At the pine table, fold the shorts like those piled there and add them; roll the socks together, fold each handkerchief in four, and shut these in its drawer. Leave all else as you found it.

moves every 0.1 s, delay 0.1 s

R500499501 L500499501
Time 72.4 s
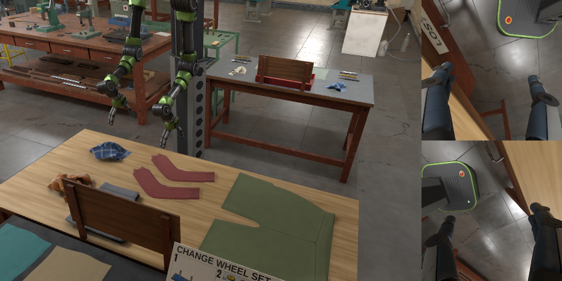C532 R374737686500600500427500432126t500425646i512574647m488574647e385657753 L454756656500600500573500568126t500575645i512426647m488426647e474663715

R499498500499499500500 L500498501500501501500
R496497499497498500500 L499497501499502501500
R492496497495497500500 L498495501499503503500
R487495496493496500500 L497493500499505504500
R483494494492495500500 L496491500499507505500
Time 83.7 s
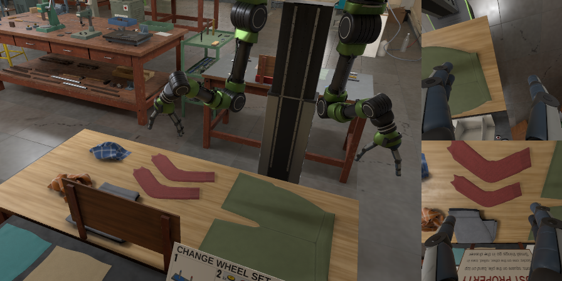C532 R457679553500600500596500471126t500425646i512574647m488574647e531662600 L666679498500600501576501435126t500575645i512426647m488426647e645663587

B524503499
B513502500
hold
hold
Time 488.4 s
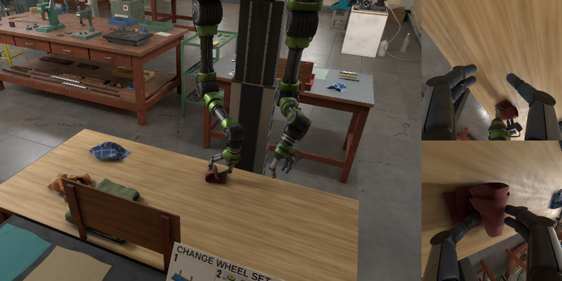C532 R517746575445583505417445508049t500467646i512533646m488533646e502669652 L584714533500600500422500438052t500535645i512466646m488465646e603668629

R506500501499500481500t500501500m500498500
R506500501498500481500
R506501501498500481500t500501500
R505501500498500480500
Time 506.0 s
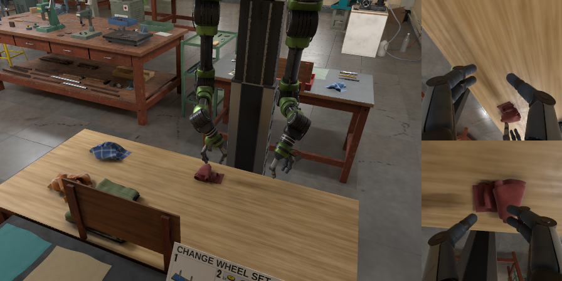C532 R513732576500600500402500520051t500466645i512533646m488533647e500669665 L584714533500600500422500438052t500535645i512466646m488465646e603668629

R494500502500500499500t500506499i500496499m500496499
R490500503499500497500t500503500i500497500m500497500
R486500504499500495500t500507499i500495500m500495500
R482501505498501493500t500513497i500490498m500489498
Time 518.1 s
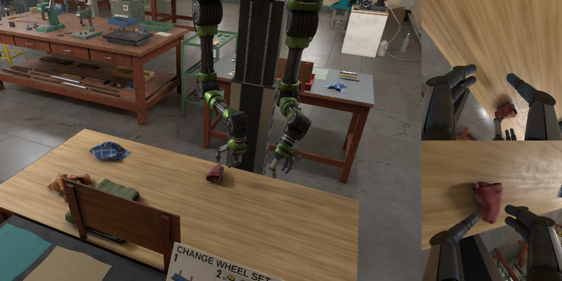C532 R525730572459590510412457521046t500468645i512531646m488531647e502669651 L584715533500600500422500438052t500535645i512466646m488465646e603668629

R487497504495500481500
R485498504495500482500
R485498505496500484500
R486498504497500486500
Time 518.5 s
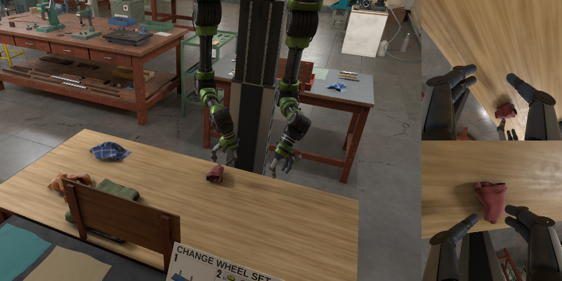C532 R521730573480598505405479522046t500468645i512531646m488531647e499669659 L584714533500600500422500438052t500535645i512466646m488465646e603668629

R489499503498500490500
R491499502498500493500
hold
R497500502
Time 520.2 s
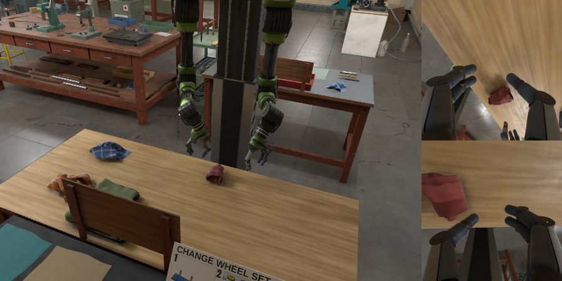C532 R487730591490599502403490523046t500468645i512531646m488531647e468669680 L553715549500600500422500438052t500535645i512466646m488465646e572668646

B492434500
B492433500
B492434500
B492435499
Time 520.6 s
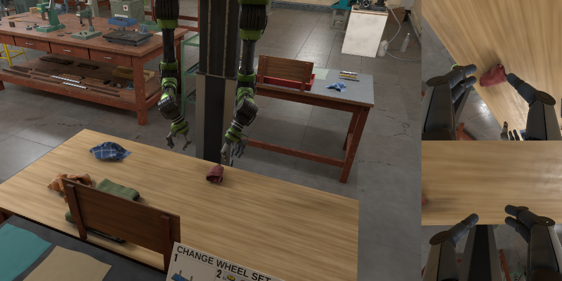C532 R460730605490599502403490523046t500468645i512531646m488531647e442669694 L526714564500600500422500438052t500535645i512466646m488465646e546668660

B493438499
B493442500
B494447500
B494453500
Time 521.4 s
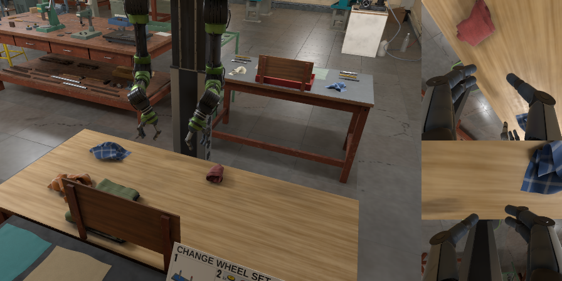C532 R424730625490600502403490523046t500468645i512531646m488531647e406669713 L490714584500600500422500438052t500535645i512466646m488465646e510668680

hold
hold
hold
hold
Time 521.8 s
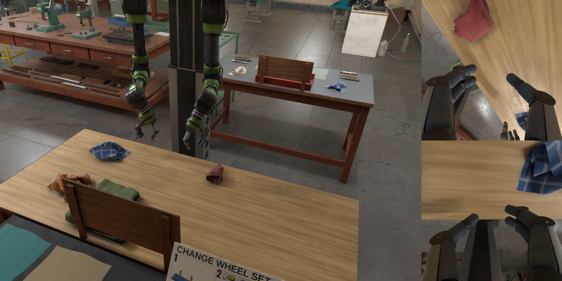C532 R424730625490599502403490523046t500468645i512531646m488531647e405669714 L490715583500600500422500438052t500535645i512466646m488465646e509668680

hold
hold
hold
hold
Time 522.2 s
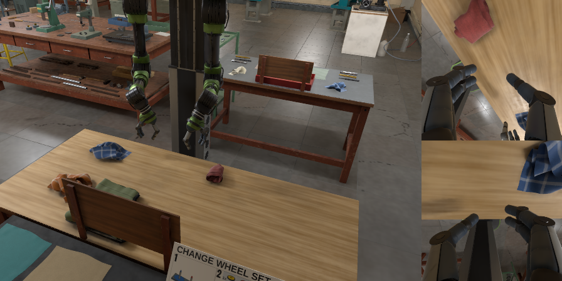C532 R423730625490599502403490523046t500468645i512531646m488531647e405669714 L489714584500600500422500438052t500535645i512466646m488465646e509668680

hold
R500499501
R494498501500503500500
R486496500499506499500
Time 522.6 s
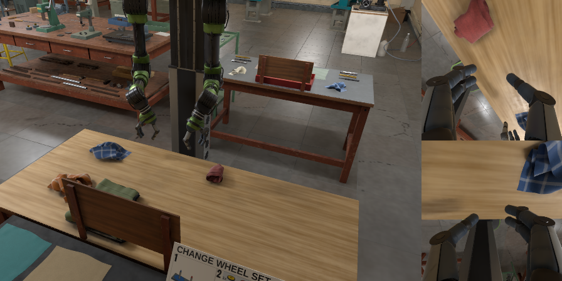C532 R423729625490599502403490524046t500468645i512531646m488531647e405669714 L490715583500600500422500438052t500535645i512466646m488465646e509668680

R475493500499510498500
R467490499498513497500
R461488498498515497500
R459488498499516497500
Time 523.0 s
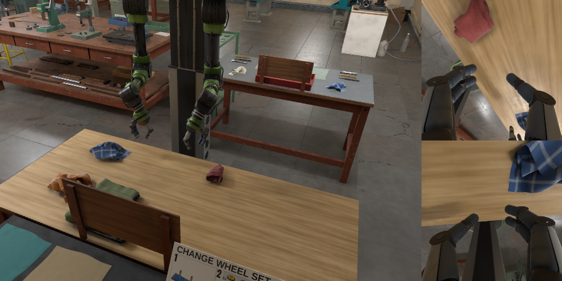C532 R413727624494600502408493537046t500468645i512531646m488531647e406669716 L489714584500600500422500438052t500535645i512466646m488465646e509668680

R458488498499516498500
R458488499499516498500
R458488499498516498500
R460488499498516498500
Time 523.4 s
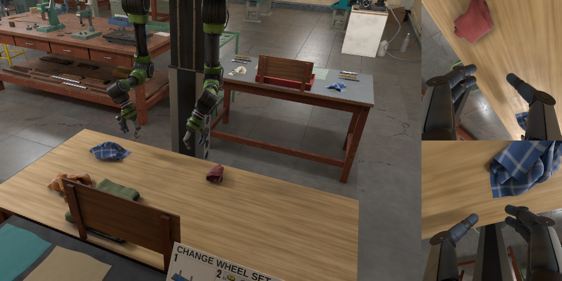C532 R398722624498600501416497555046t500468645i512531646m488531647e408669716 L489715584500600500422500438052t500535645i512466646m488465646e509668680

R467490499499513498500
R475493499499510499500
R486495500
R494497500500503500500
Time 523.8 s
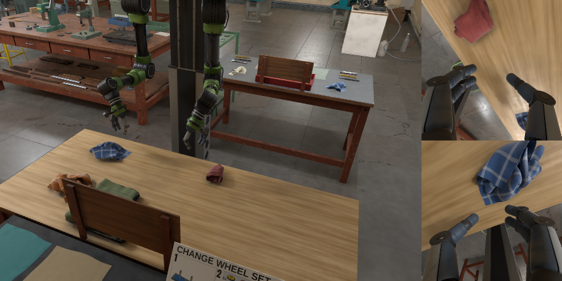C532 R388720623500600500424500565046t500468645i512531646m488531647e408669714 L489714584500600500422500438052t500535645i512466646m488465646e509668680

hold
hold
R500500501
hold
B496500500
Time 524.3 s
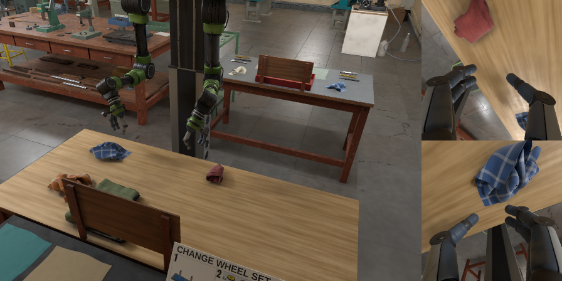C532 R388720623500600500425500566046t500468645i512531646m488531647e408669714 L489714584500600500422500438052t500535645i512466646m488465646e509668680

B483499501
B468499502
B457498503
B454498503
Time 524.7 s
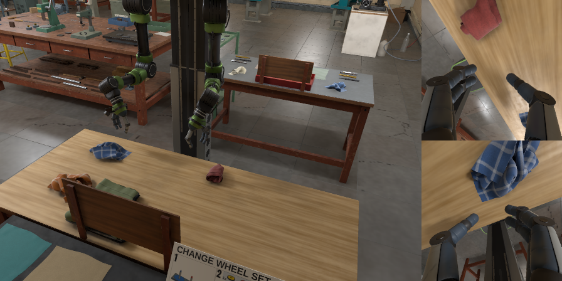C532 R392720633500600501425500566046t500468645i512531646m488531647e413669726 L494715594500600501422500437052t500535645i512466646m488465646e513668693

B459498503
B472499502
hold
hold
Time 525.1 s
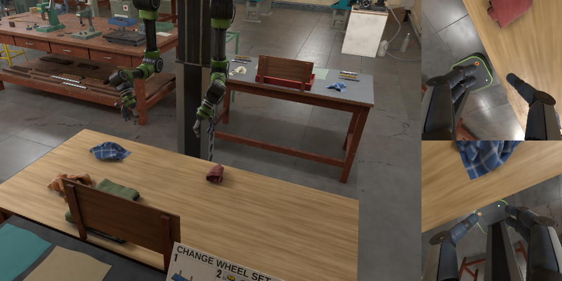C532 R398719648500600499424500565046t500468645i512531646m488531647e416669737 L500713610500600499422499437052t500535645i512466646m488465646e518668704

hold
hold
hold
hold
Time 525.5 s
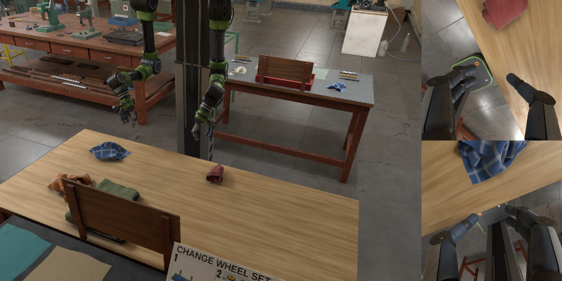C532 R397720644500600501424500565046t500468645i512531646m488531647e416669736 L498715605500600501422500437052t500535645i512466646m488465646e517668703

hold
hold
hold
hold
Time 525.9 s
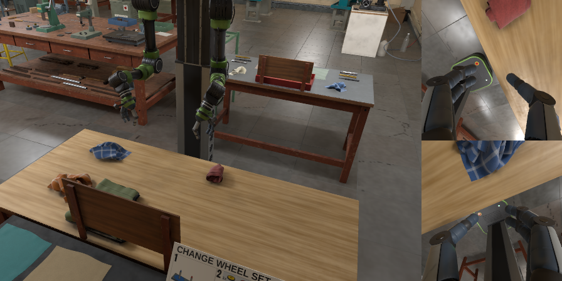C532 R397720646500600500424500565046t500468645i512531646m488531647e416669736 L499714607500600500422500437052t500535645i512466646m488465646e517668704

hold
hold
Rm500499500
R500499501499501500500t500502500i500499500m500498500
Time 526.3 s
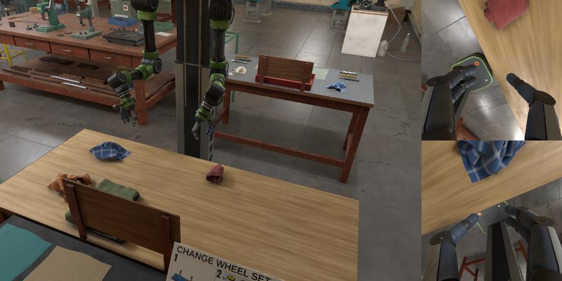C532 R397720645500600500424500565046t500468645i512531646m488531647e416669736 L499714607500600500422500437052t500535645i512466646m488465646e517668704

R498500499498502499500t500509498i500493499m500493499
R496500497497504499500t500503500i500498500m500497500
R495500496496506498500t500510498i500492499m500492498
R494500495494508498500t500498501i500501501m500502500
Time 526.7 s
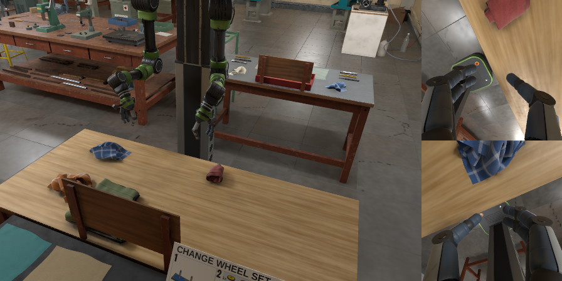C532 R396720644501600497427503568035t500474645i512527646m488526646e417669737 L499715607500600500422500437052t500535645i512466646m488465646e517668703

R493500495493509497500t500497501
R491500495492511497500m500504501
R490500493491512496500
R490501492490513496500
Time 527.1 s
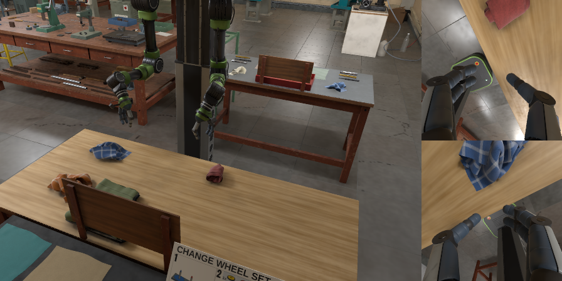C532 R393720642504599488436512576039t500471646i512528647m488528646e418669739 L499714607500600500422500437052t500535645i512466646m488465646e517668704

R490502491489513496500
R490502492489513496500
R490503493490514496500
R490503493490514496500
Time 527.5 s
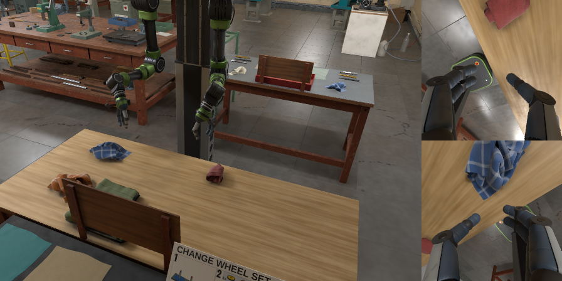C532 R389721638506597475450525583040t500471646i512528647m488528647e420669741 L499715607500600500422500437052t500535645i512466646m488465646e517668703

R491503493490514496500
R491504492489513496500
R492505492489513496500
R492505492489514497500
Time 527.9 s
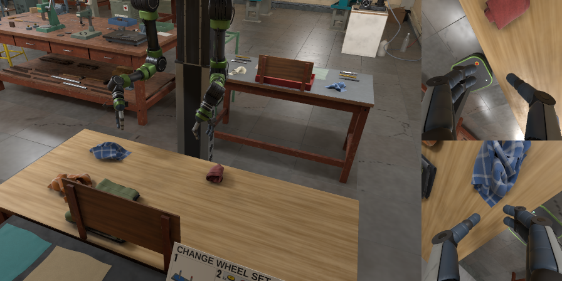C532 R386722635506592462466537586040t500471646i512528647m488528647e422668743 L499714607500600500422500437052t500535645i512466646m488465646e517668703

R492505492490514497500
R492506493490514496500
R492507493490513496500
R492508493489514496500
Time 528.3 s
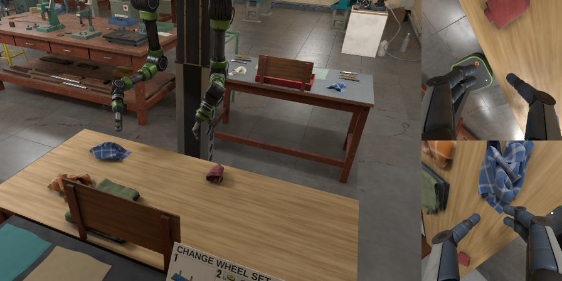C532 R383724631503587451482549585040t500471646i512528647m488528647e423668745 L499714607500600500422500437052t500535645i512466646m488465646e517668703

R492508492489514496500
R493509493489514496500
R493510493490513496500
R494513493492511497500
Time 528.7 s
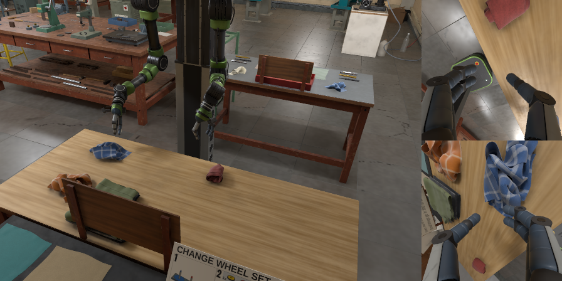C532 R380727628498580440498560580040t500471646i512528647m488528647e423668746 L499714607500600500422500437052t500535645i512466646m488465646e517668703

R494516493494509498500
R495519494496506499500
R497520495
R498519497
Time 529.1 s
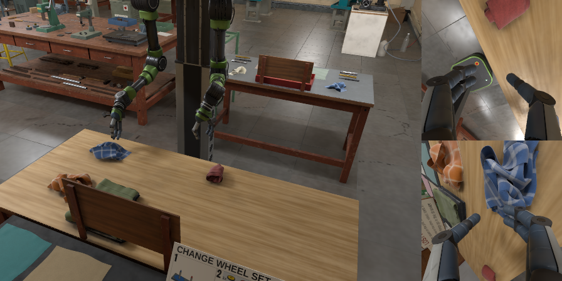C532 R378734625495576436506565576040t500471646i512528647m488528647e421668744 L499714607500600500422500437052t500535645i512466646m488465646e517668703

R499516497
R500512499
R500508499
R500504500
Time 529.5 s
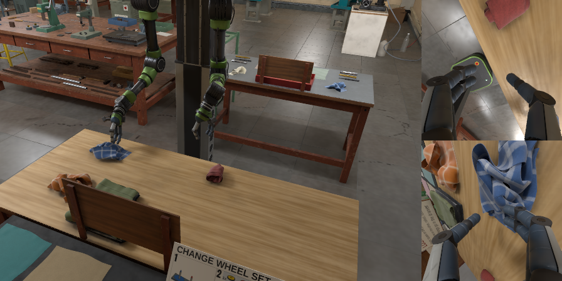C532 R378739625494576436506565576040t500471646i512528647m488528647e420669741 L499714607500600500422500437052t500535645i512466646m488465646e517668704

hold
hold
hold
R500503501
R500506501
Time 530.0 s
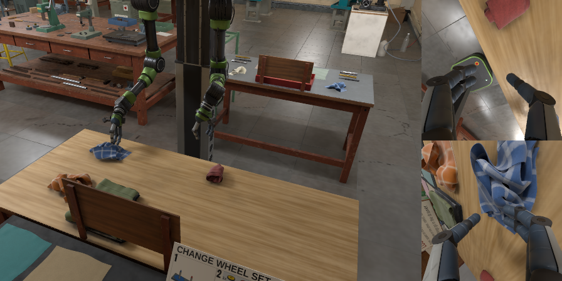C532 R378739624494576436506565576040t500471646i512528647m488528647e420669741 L499714607500600500422500437052t500535645i512466646m488465646e517668703

R500509501
R501510501
R501512501
R500512501
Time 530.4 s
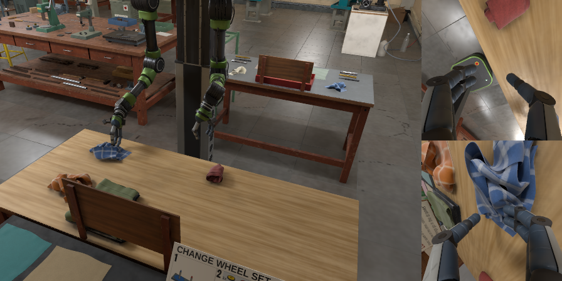C532 R378743624494576436506565576040t500471646i512528647m488528647e419669739 L499714607500600500422500437052t500535645i512466646m488465646e517668703

R500511501
R500509501
hold
hold
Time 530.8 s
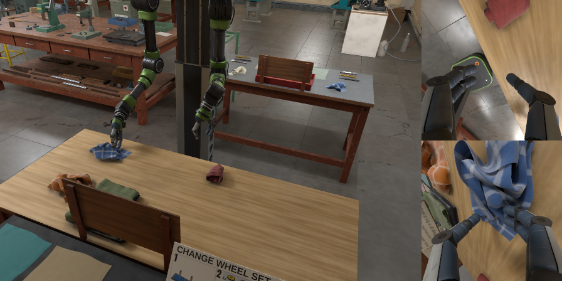C532 R378746624494576436506565576040t500471646i512528647m488528647e418669737 L499714607500600500422500437052t500535645i512466646m488465646e517668703

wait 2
R501500500
R502499498
R503499496
R503498494
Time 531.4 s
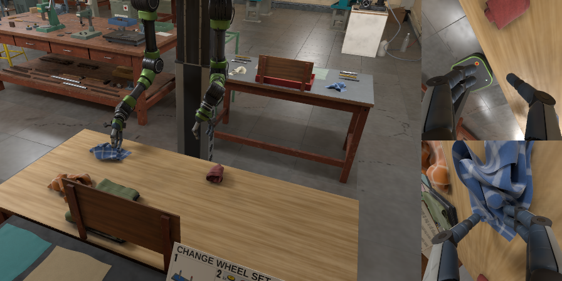C532 R378747624494576436506565576040t500471646i512528647m488528647e417669737 L499714607500600500422500437052t500535645i512466646m488465646e517668703

R503498493
R502498492
R501498491i500501499
R501497491
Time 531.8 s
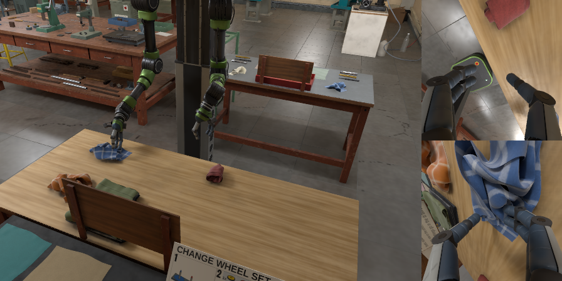C532 R379746621494576436506565576040t500471646i512528647m488528647e416669735 L499714607500600500422500437052t500535645i512466646m488465646e517668703

R500497491i500501500
R499498492
R498498492i500500501
R497497492i500499500
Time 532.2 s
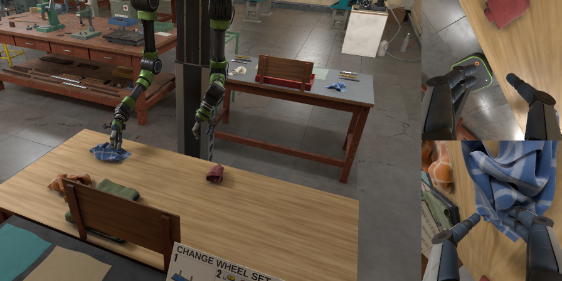C532 R379746618494576436506565576040t500471646i512529646m488528647e415669733 L499714607500600500422500437052t500535645i512466646m488465646e517668704

R497495493
R497494494
R498494496
R499495498
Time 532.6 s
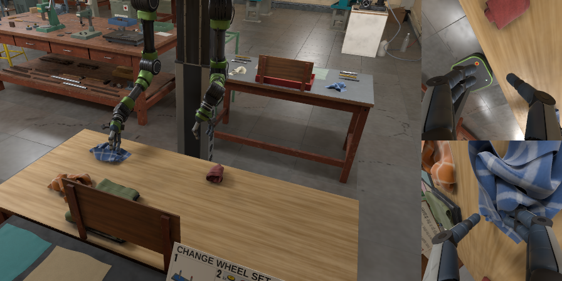C532 R378744615494576436506565576040t500471646i512528646m488528647e414669731 L499714607500600500422500437052t500535645i512466646m488465646e517668704

hold
hold
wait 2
R500501501t500504500i500496500m500496500
R501502501t500505500i500495500m500495500
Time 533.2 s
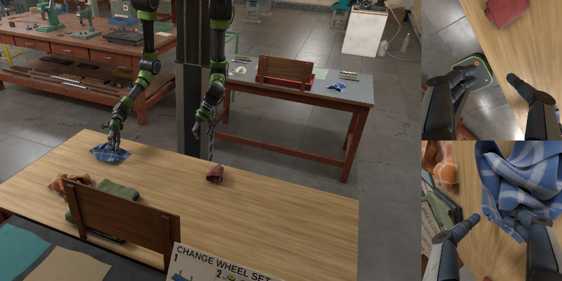C532 R378743615494576436506565576040t500471646i512528646m488528647e414669731 L499714607500600500422500437052t500535645i512466646m488465646e517668704

R501503501t500505500m500495500
R502503501t500505500i500495500m500495500
R502503501t500505500i500495500m500495500
R502503501t500505500i500495500m500495500
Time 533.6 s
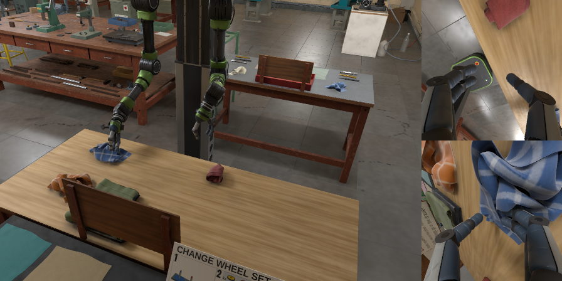C532 R378745615494576436506565576028t500477646i512522646m488522647e414669731 L499714607500600500422500437052t500535645i512466646m488465646e517668704

R502502501t500505500i500495500m500495500
R502502501t500505500i500495500m500495500
Rt500505500i500495500m500495500
R502501501t500505500i500495500m500495500
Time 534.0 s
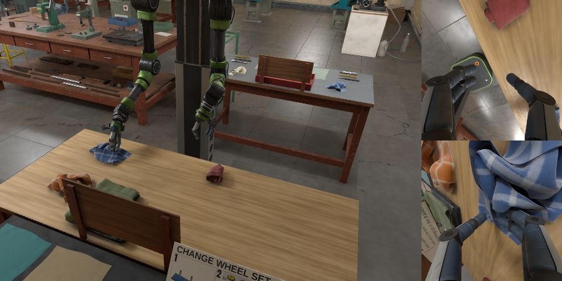C532 R379746615494576436506565576016t500483646i512517647m488516647e414669731 L499714607500600500422500437052t500535645i512466646m488465646e517668704

R502501501t500505500i500495500m500495500
R502501501t500505500i500495500m500495500
Rt500505500i500495500m500495500
R502500501t500505500i500495500m500495500
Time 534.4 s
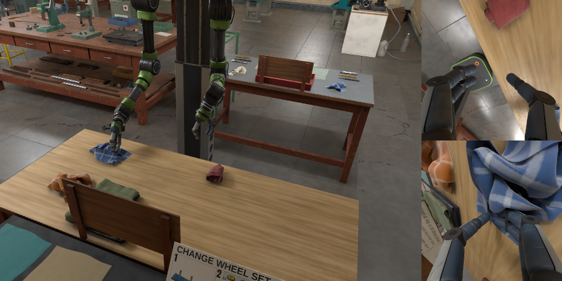C532 R379746615494576436506565576004t500489646i512511647m488511647e414669731 L499714607500600500422500437052t500535645i512466646m488465646e517668704

Rt500505500i500495500m500495500
Rt500505500i500495500m500495500
Rt500505500i500495500m500495500
Rt500505500i500495500m500494500
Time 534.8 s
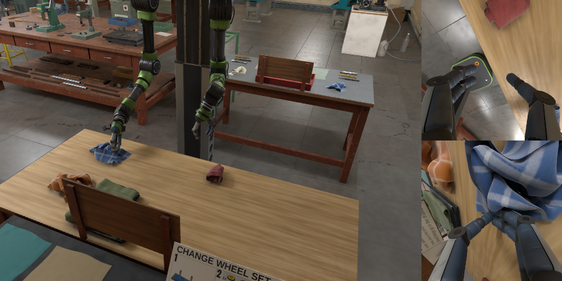C532 R380746615494576436506565576000t500495646i512506647m488505647e414669731 L499714607500600500422500437052t500535645i512466646m488465646e517668704

Rt500502499i500498499m500498499
Rt500513493i500489495m500489495
R500499501t500524486i500481490m500481490
Rt500530480i500476486m500476486
Rt500527481i500477487
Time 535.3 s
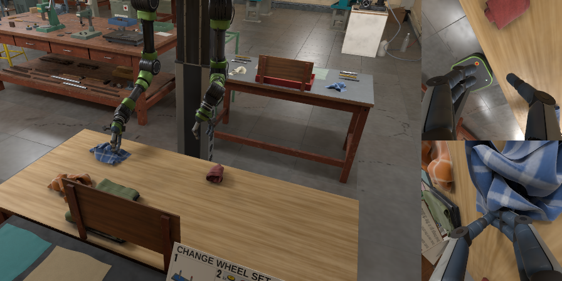C532 R380746615494576436506565576000t500499645i512502646m488502647e414669731 L499714607500600500422500437052t500535645i512466646m488465646e517668704

Rt500525482
Rt500521485i500482489m500481489
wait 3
R500497500501500500500
R500494500502499500500
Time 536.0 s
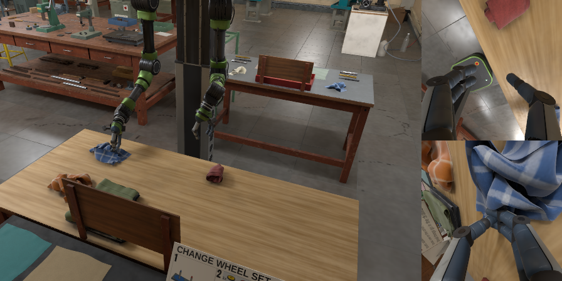C532 R379746615494577436506564576000t500503642i512499645m488498645e414669731 L499714607500600500422500437052t500535645i512466646m488465646e517668704

R500490500504499499500
R499488500505500499500
R499486500506500499500
R499485499506500500500
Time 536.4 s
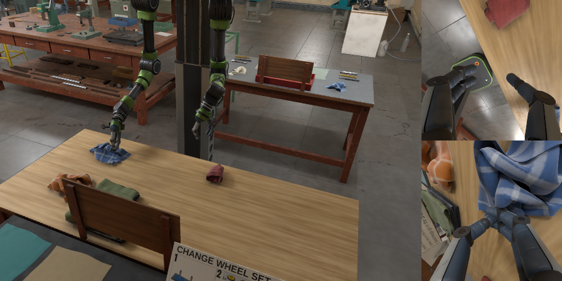C532 R379743615496580440506560580000t500503642i512499645m488498645e415669732 L499714607500600500422500437052t500535645i512466646m488465646e517668704

R499484499506500500500
R499485499506501500500
R499487500505501500500t500491503i500505502m500506502
R499490500504500500500i500506502
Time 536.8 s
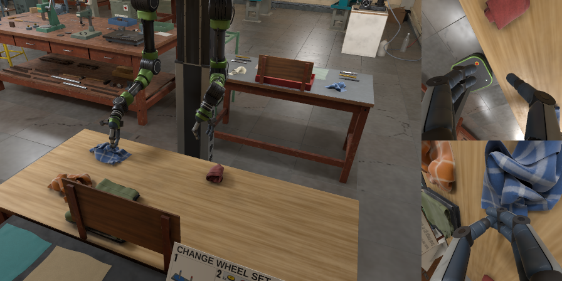C532 R379738614495584446506554584000t500502643i512499645m488499645e415669733 L499714607500600500422500437052t500535645i512466646m488465646e517668704

R499493501t500492502i500506502m500506502
Ri500504501m500504501
hold
Rt500495501i500503501
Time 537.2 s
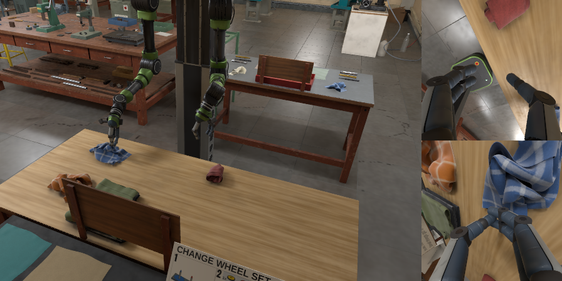C532 R379736614496585448506553585000t500500642i512501645m488501645e415669733 L499714607500600500422500437052t500535645i512466646m488465646e517668704

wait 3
R501499501501499500500t500493502i500507502m500507502
R502498501502498500500t500482503i500517503m500517503
R502497501503496501500t500473503i500528503m500525503
R503496501504494501500t500468503i500525503m500530503
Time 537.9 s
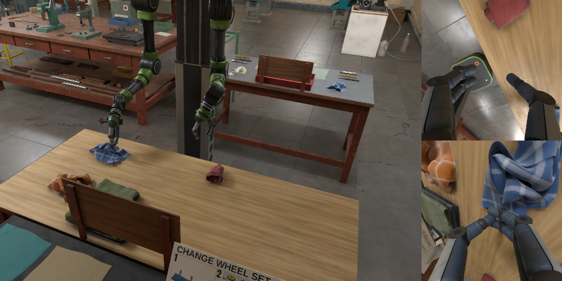C532 R379736614496586449505551586000t500492643i512508646m488508646e415669733 L499714607500600500422500437052t500535645i512466646m488465646e517668704

R504495501505491501500i500519500
R505494502506489501500t500491500i500509499m500510499
R506494502507488502500t500498500m500503499
R507493502508486503500t500501500i500501499
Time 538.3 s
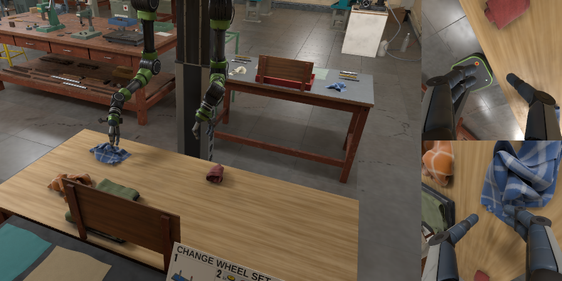C532 R380735615500589454495546589047t500467645i512531647m488531648e414669731 L499714607500600500422500437052t500535645i512466646m488465646e517668704

R508493502509485503500m500499500
R507493502510484502500i500499500
R507494502510484502500t500501501
R507494502510484502500i500499500
